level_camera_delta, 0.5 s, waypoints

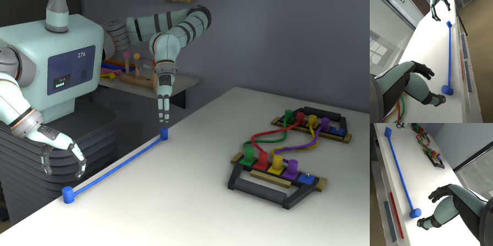R -265 437 681, 0 100 0, 100 0 -7, 53, tips 13 6 104, 20 72 105, 6 72 105. L -63 438 979, 0 100 0, -10 0 99, 53, tips 13 -7 104, 20 -72 105, 6 -72 105. Base. Camera 516, 0 43 90, 100 0 0

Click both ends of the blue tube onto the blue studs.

R501552498500500500460t500521500i500481500m500479500 L500553498500500500460t499480500i500520500m500520500
